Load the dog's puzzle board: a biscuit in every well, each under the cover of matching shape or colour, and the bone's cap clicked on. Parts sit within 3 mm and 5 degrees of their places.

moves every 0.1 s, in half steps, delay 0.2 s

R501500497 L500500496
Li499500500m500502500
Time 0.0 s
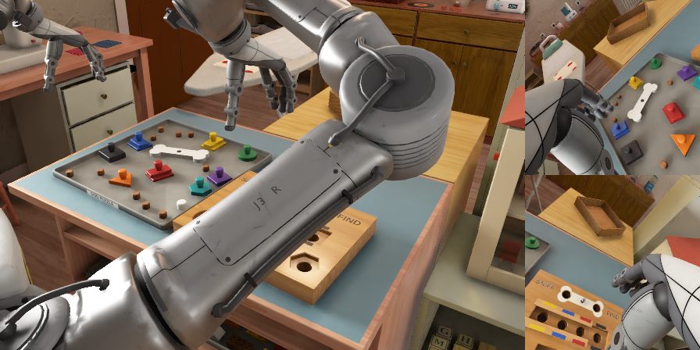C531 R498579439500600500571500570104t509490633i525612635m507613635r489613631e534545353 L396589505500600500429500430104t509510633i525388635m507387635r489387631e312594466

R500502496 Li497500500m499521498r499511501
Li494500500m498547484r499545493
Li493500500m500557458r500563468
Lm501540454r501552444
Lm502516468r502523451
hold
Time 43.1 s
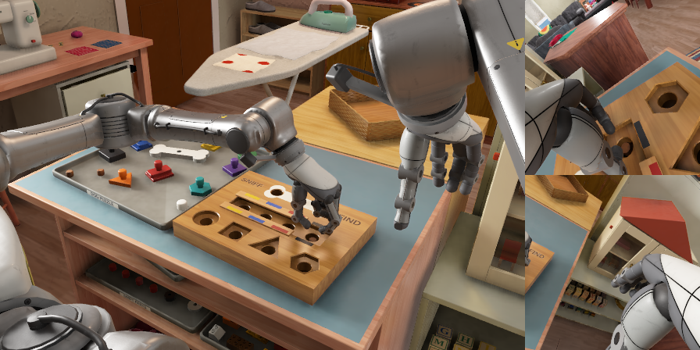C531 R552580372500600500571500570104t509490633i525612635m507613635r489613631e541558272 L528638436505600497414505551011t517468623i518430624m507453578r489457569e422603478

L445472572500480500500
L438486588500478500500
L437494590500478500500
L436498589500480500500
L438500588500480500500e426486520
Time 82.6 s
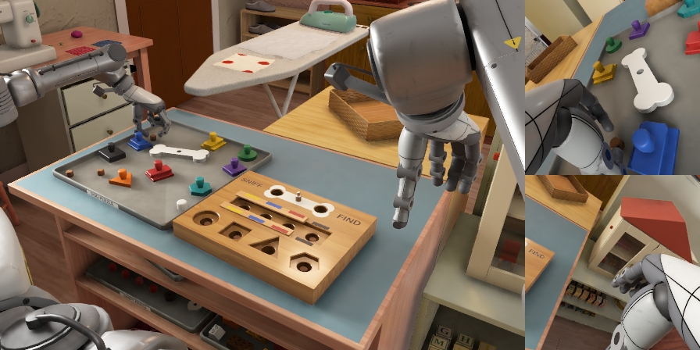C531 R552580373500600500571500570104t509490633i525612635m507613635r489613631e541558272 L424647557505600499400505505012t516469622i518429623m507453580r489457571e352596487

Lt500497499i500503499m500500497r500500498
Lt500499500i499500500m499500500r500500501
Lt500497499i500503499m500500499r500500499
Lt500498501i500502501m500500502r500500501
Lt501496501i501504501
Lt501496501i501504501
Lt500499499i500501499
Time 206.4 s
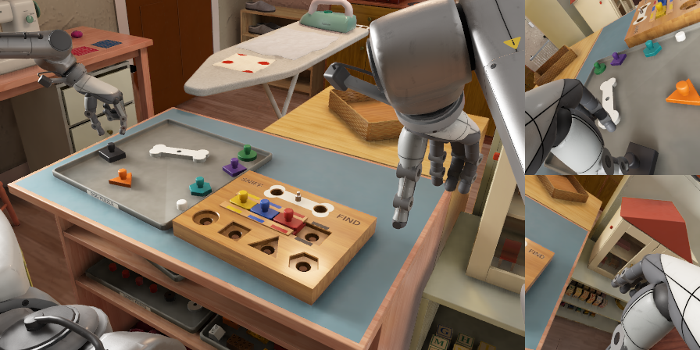C531 R552580373500600500571500570104t509490633i525612635m507613635r489613631e541559273 L402631531506600500400506497023t514476634i516422636m507453580r489456571e320565467

hold
L501500497
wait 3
L501500497
L502500496
hold
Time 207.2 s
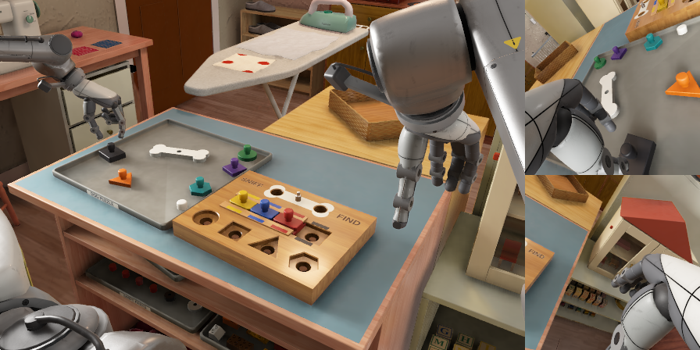C531 R552580373500600500571500570104t509490633i525612635m507613635r489613631e541558273 L401634531505600500400505495023t514476634i516422636m507453580r489456571e321565468

hold
hold
L500518496t501496500i500504500
L500534496t501494500i500506500
L500538496i500506500
L499534498t500498500i500503500
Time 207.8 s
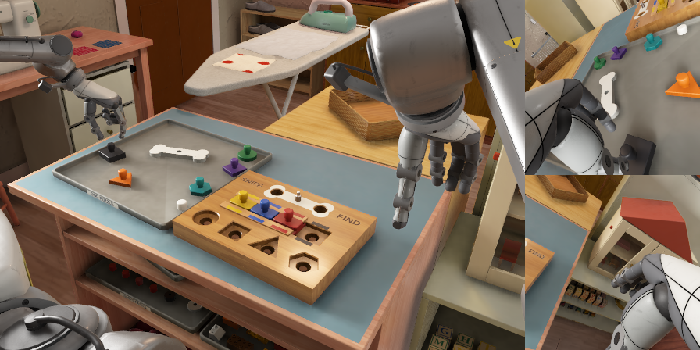C531 R552580373500600500571500570104t509490633i525612635m507613635r489613631e541558273 L402635531505600500400505496022t514475634i516422636m507453580r489456571e321565468

L499524498t500495499i500506499m500500499r500500499
L499514498t500499500i500502500m500500501r500500501
Lt500499499i500503499m500500501
Lt500495499i500506499m500500498r500500499
Lt500500501i499500500m500499500r500500499
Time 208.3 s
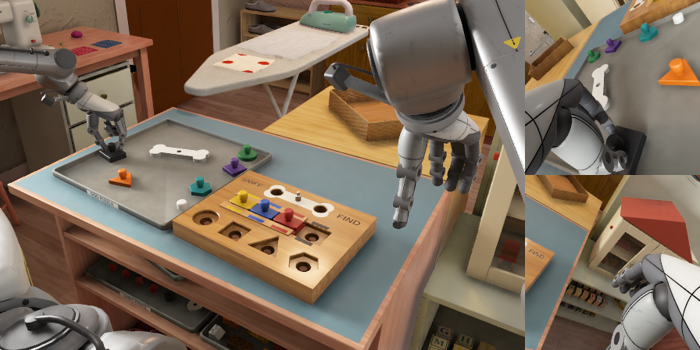C531 R552580373500600500571500570104t509490633i525612635m507613635r489613631e541558273 L402643531505600500400505496011t515469634i517431635m507453580r489456571e322567469

Lr500501500
Lt500501500i500499500r500500501
Lt500496499i501506499m500500499r500500499
Li501507498m500500496r500500497
Lt500495499i501506499r500500497
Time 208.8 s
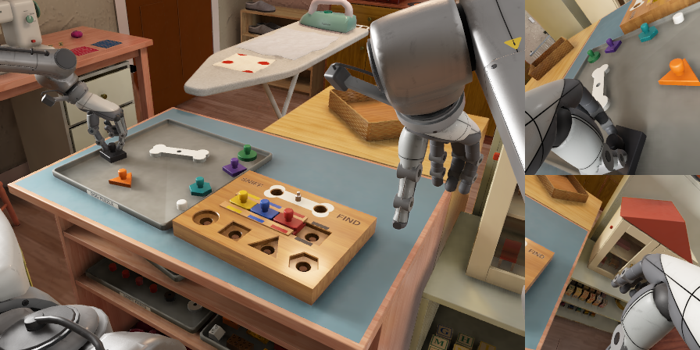C531 R552580372500600500571500570104t509490633i525612635m507613635r489613631e541558273 L402643531505600500400505496009t516468634i516431635m507453580r489457571e322567469

Lt500495499m500500497r500500497
Lt500495499m500500497r500500497
Lt500495499i500505499m500500497r500500497
L499494498m500500497r500499497
L499484498t500494499m500500497
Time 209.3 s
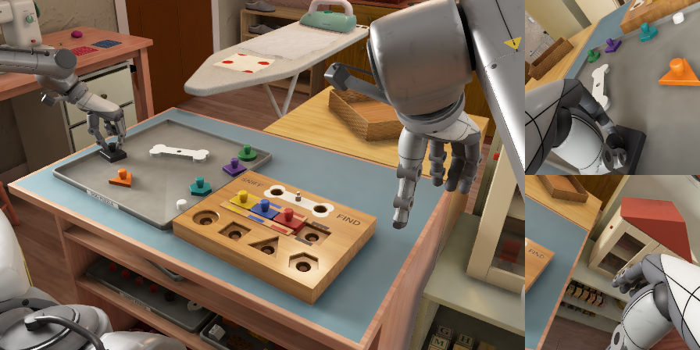C531 R552580373500600500571500570104t509490633i525612635m507613635r489613631e541558273 L402643531505600500400505496007t516466634i517434635m507452575r489457566e322567469

L501464497t500494499i501506499r500499498
L503444494
L521426481500498500500
L542422466500496500500
L563438449
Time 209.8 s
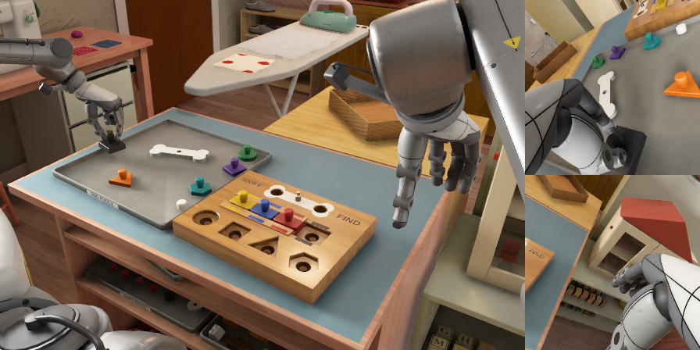C531 R552580373500600500571500570104t509490633i525612635m507613635r489613631e541558273 L403633530505600500400505495007t516466634i517434636m507452571r489455563e320565468

L579462437500498500500
L588482432500496500500
L589494431
L589498431500498500500
L588500429500496500500e539498526
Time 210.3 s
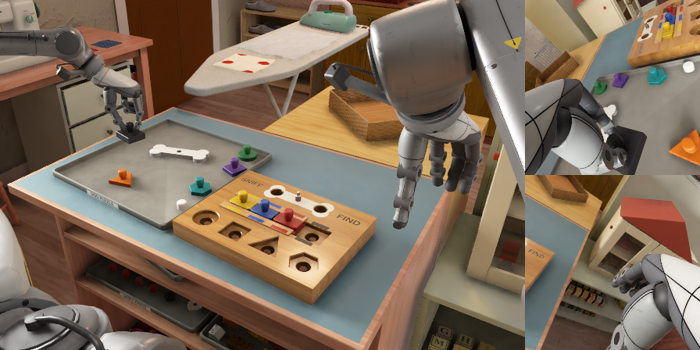C531 R552580373500600500571500570104t509490633i525612635m507613635r489613631e541558273 L422621516505600500400505492007t516466634i517435636m507452571r489455563e321563468

L588502429501496497500
L588500429
L589502431499496498500
L589502431
L589502431499496498500
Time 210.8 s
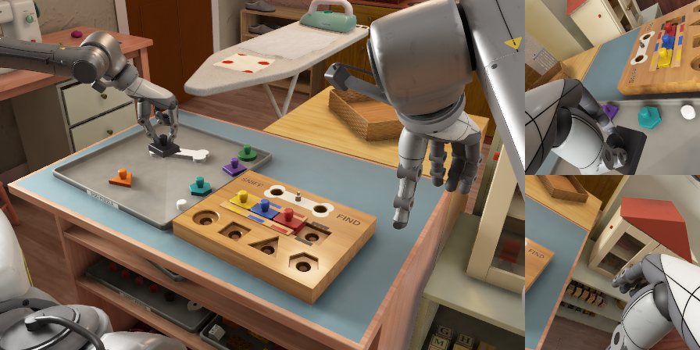C531 R552580372500600500571500570104t509490633i525612635m507613635r489613631e541558273 L447621497505600501401505490007t516466634i517435636m507452571r489455563e332564475

L588500429
L587500430502496499500e590508531
L587500430e592506527
L589502431499498498500e599508523
L589502431499496498500e605510517
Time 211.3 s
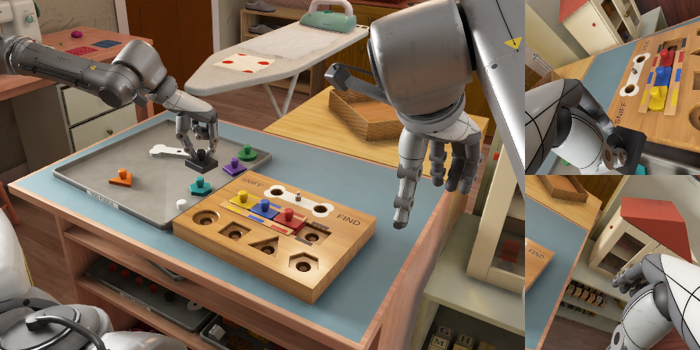C531 R552580372500600500571500570104t509490633i525612635m507613635r489613631e541558273 L471621479504600501401505486007t516466634i517435636m507452571r489455563e353567484

L588502432e608510510
L587500430501498497500e610508502
L587500430501496497500e615508495
L587502430e616508488
L588500432500498500500e612504481
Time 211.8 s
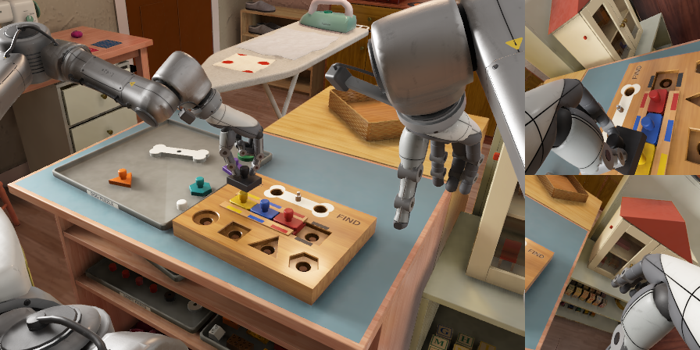C531 R552580372500600500571500570104t509490633i525612635m507613635r489613631e541558273 L496621460505600501402505483007t516466634i517435636m507452571r489455563e381569488

L588502432500496500500e609502473
L586506433501496497500e608508467
L582514435e600510462
L563528449501498497500e578518468
L542540466
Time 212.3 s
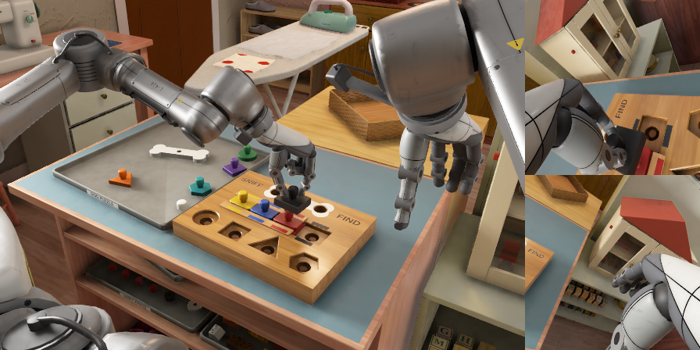C531 R552580372500600500571500570104t509490633i525612635m507613635r489613631e541558272 L520622442504600501402504480007t516466634i517435636m507452571r489455563e411571482

L519538484499498498500
L502530496
L496516500
hold
hold
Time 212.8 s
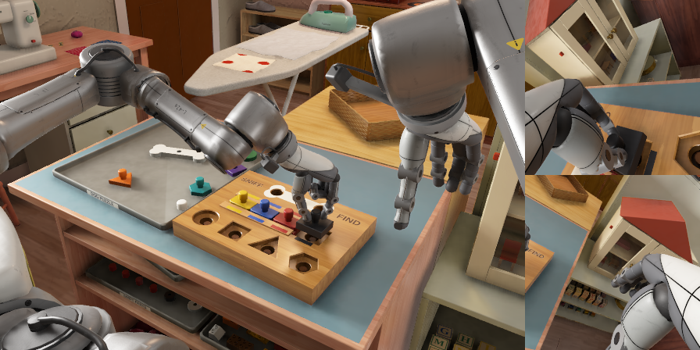C531 R552580372500600500571500570104t509490633i525612635m507613635r489613631e541558273 L528630436505600501402505479007t516466634i517435636m507452571r489455563e424576477

hold
hold
hold
L495500503
hold
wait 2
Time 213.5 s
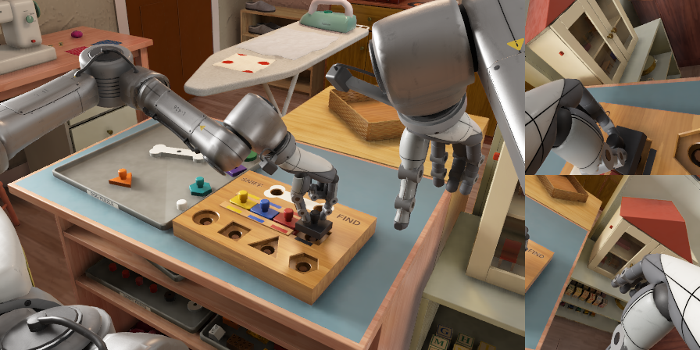C531 R552580372500600500571500570104t509490633i525612635m507613635r489613631e541558272 L528631436505600501402505479007t516466634i517435636m507452571r489455563e424577477

L497510499
L497520499500502500500t501495499r500499500
L497522499t501496499i501505498r500499501
L496516500m500500501r500500501
L496514500t501496499i500504499r500500502
L497512499t501496499i500503499m500500502
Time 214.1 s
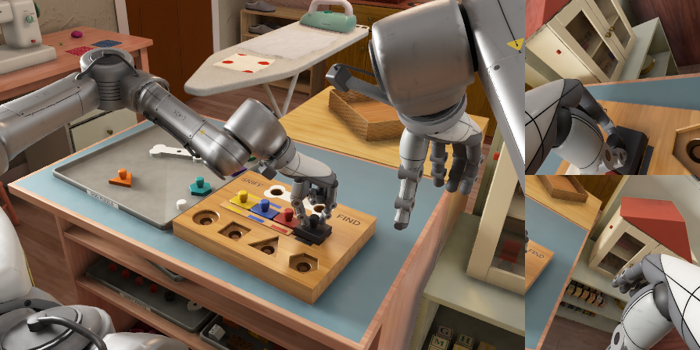C531 R552580372500600500571500570104t509490633i525612635m507613635r489613631e541558272 L528634436505600501402505480007t516467634i517435636m507452571r489455563e424579477

L498508501r500500501
hold
Lr500501501
Lm499500501
Lt501497499i500502499
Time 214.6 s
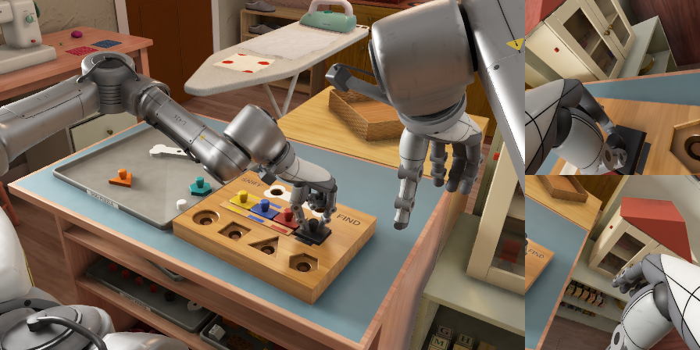C531 R552580372500600500571500570104t509490633i525612635m507613635r489613631e541558273 L528636436505600501402505480007t516467634i517434635m507452573r489455565e424581478

Lt500499500i500501500m501500500r500499500
Lt500501500i500499500m501500499r500499499
hold
Lt500501500i500499500
Lt500501500i500499500
Lt500503500i500497500
Lt499506500i500493500m499500502r500501502
Lt499508500i500490500m499501504r500501504
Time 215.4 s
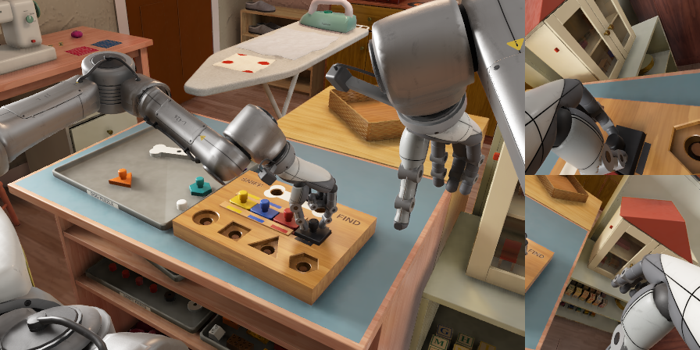C531 R552580372500600500571500570104t509490633i525612635m507613635r489613631e541558272 L528636436505600501402505480010t515469634i517433635m508452573r489455565e424581478

Lt499507500i499492500m499501505r500501505
Lt499505500
Lm500500502r500501502
Lt500502500m500499502
Lr500500501
L497500499
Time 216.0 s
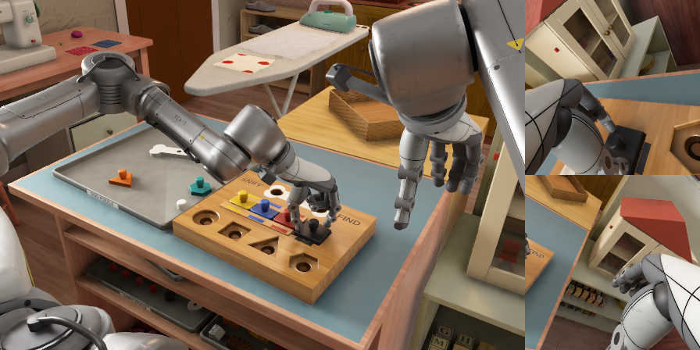C531 R552580372500600500571500570104t509490633i525612635m507613635r489613631e541558272 L528636436505600501402505480024t514478634i516422635m507453579r489457571e424581478

L497496499t500499500m500500501
L497492499
L497484499t500498500
L495476503
L489468520
L481466543500502500500
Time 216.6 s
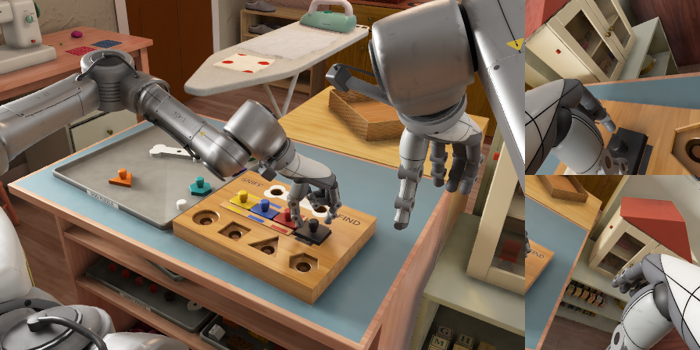C531 R552580372500600500571500570104t509490633i525612635m507613635r489613631e541558272 L528633436505600501402505480024t514477634i516422635m507453580r489456571e424580477

L473472569502506499500e449474521
L465484590500506500500e438482525
L463492598500506500500e435490524
L461498600500506500500e434494522
L461500600500506500500e441498518
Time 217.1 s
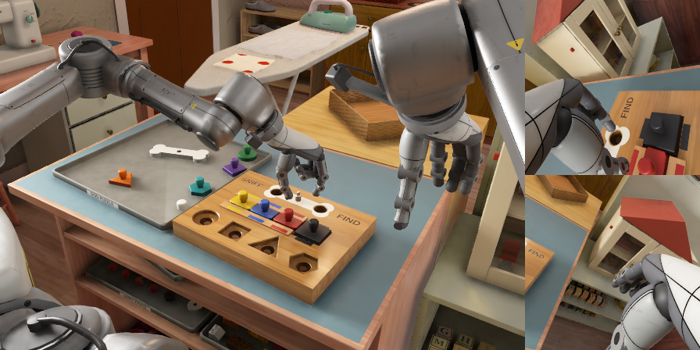C531 R552580372500600500571500570104t509490633i525612635m507613635r489613631e541558273 L521626455505600501401505484023t514477634i516422635m507453580r489456571e409574483

L461500600500506500500e448498514
L463502599500506500500e455496510
L463502599500506500500e458496508
L462502597500506500500e466496506
L460500598500506500500
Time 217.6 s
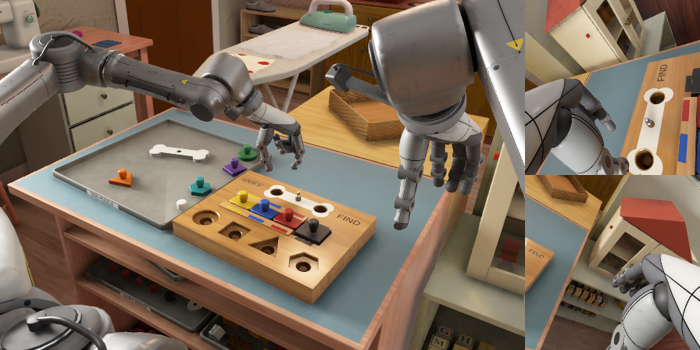C531 R552580372500600500571500570104t509490633i525612635m507613635r489613631e541558272 L511626482505600500401505490023t514477634i516422635m507453580r489456571e395573487

L460500598500506500500
L462502597502506499500
L463502599502506499500
L463504599501506502500
L464508596501508502500
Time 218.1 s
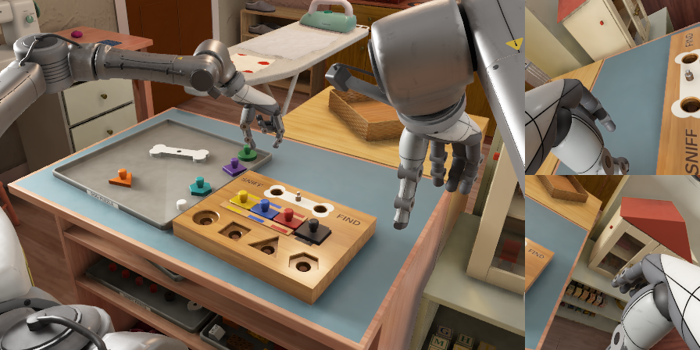C531 R552580372500600500571500570104t509490633i525612635m507613635r489613631e541558272 L502626506506600500400506495023t514477634i516422635m507453580r489456571e388575488

L465518590500508500500
L470528576502506499500e518522499
L478534557502506499500
L486532531
L493526511503502501500
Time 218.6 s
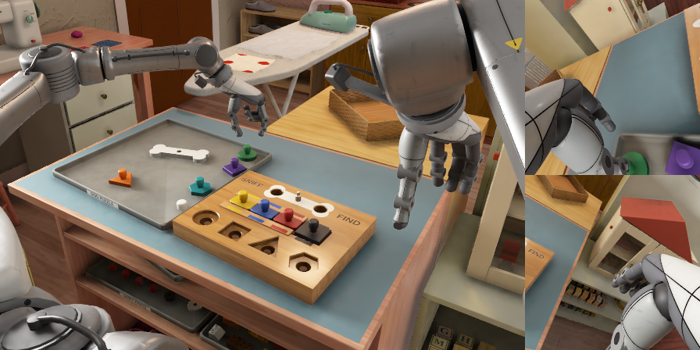C531 R552580373500600500571500570104t509490633i525612635m507613635r489613631e541558272 L494631530506600499400506502023t514477634i516422635m507453580r489456571e389581489

L497514502
hold
L499502498500500500500
hold
hold
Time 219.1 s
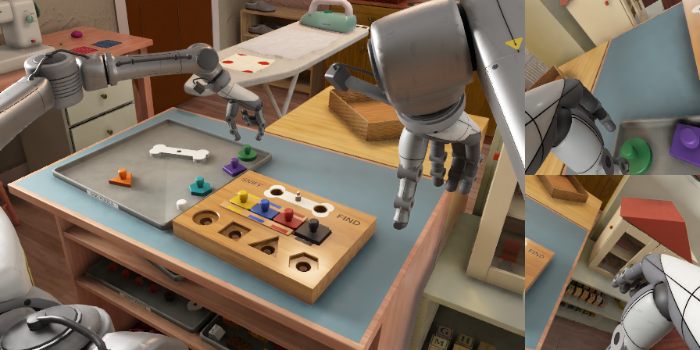C531 R552580372500600500571500570104t509490633i525612635m507613635r489613631e541558272 L493635533505600500400505503023t514477634i516422635m507453580r489456571e391584489

hold
hold
L498500497
L500500496
hold
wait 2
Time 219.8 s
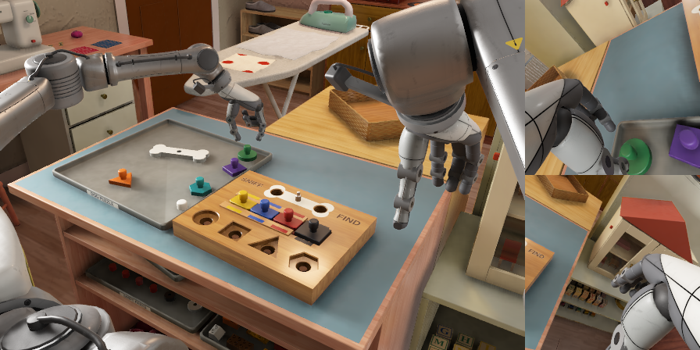C531 R552580372500600500571500570104t509490633i525612635m507613635r489613631e541558272 L493635533505600500400505503023t514477634i516422635m507453580r489456571e391584489

L499518498t501496500i500503500
L499534498t501495500i500505500
L497540499t501495500
L497534499t501496500i500505500
L496524498t500499500i500502500
L498514497t500497499i500504499m500500499r500500499
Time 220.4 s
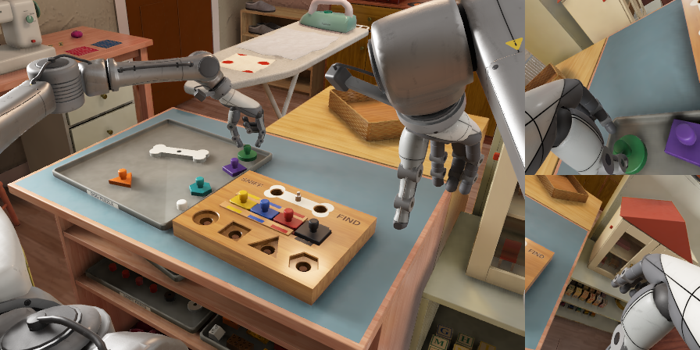C531 R552580372500600500571500570104t509490633i525612635m507613635r489613631e541558272 L493641533505600500400505504017t515472634i516425635m507453580r489456571e391587489

Lt500499500i500501500m499500500r500501500
Lt500499500i500502500m499500500r500501500
L497502499t500498500i500502500m500500498r500500499
Lt500497499i500503499m501500497r500499497
Lt500495499i500505499m501500497r500500497
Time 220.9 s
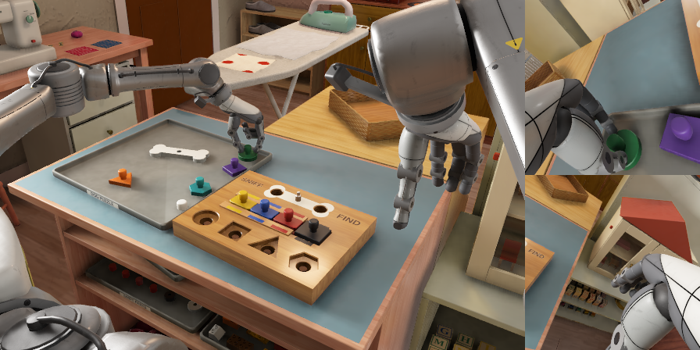C531 R552580372500600500571500570104t509490633i525612635m507613635r489613631e541558272 L493644532505600500400505504012t515469634i517429635m506453580r489457571e391589489

Lt500495499i500505499m500500497r500500497
Lt500496499m500500497r500500497
Lt500496499m500500497r500500497
Lt500496499i501503499m500500497r500499497
Lt500497499
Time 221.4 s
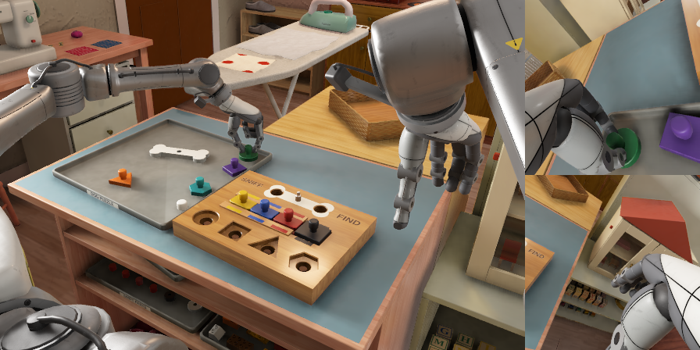C531 R552580372500600500571500570104t509490633i525612635m507613635r489613631e541558272 L493644532505600500400505504007t516466633i517433635m507453574r489457566e391589489

L499498498t500497499m500499498
L499492498t500497500r500499499
L499482498t500497500
L496464498m500500499e506474499
L496444493t500496499
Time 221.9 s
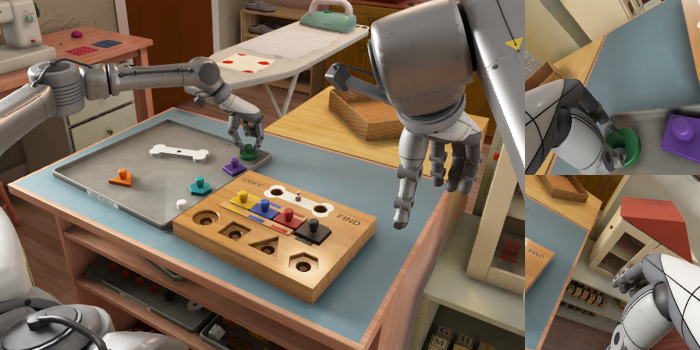C531 R552580372500600500571500570104t509490633i525612635m507613635r489613631e541558272 L493643532505600500400505504007t516466634i517433634m507452571r489455563e391589489

L493426472t500496499
L486422445t500496499
L480438419t500496499i500504500
L475462399t500496499
L473484391i500504499e444466496
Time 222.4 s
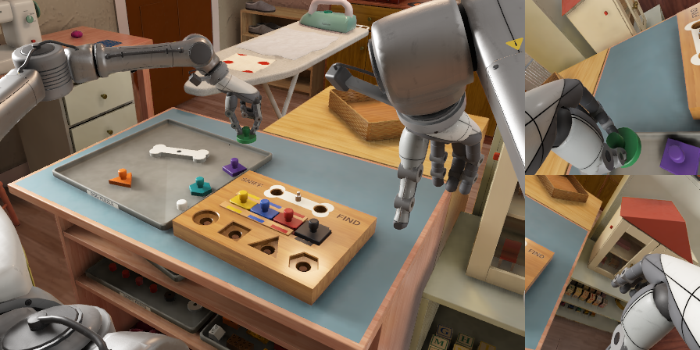C531 R552580372500600500571500570104t509490633i525612635m507613635r489613631e541558272 L491626525506600500400506503007t516465634i517433634m507452570r489455563e386579489

L472496389t500495499i500505499
L472500386
L472504386
L473502388i501506498
L472502386
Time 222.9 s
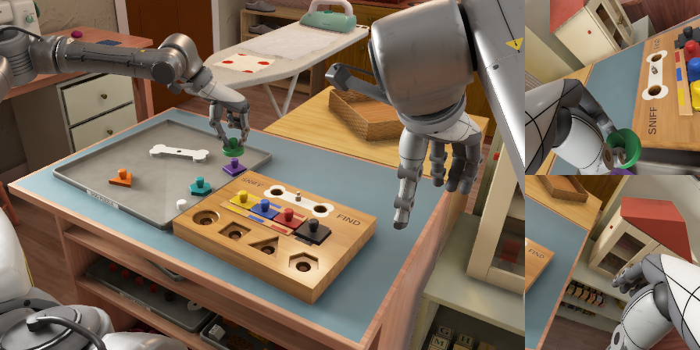C531 R552580372500600500571500570104t509490633i525612635m507613635r489613631e541558272 L484622495506600501400506503006t516465634i517433635m507452570r489455563e370571488

L472504386
L474506385e494490497
L473510388
L475516394
L480528414
